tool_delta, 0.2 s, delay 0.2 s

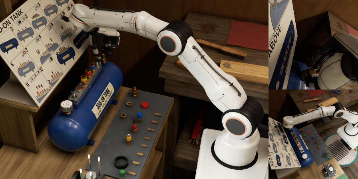R -136 1028 1530, 0 100 0, 60 0 80, 25, tips 21 44 176, 33 88 178, 9 92 178, -14 58 89, -31 57 80. Base. Camera 1263, 0 63 78, 100 -1 0

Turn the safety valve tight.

R500501499500500464492t500503500i500498500m500497500r500499504l501499505 B500500500
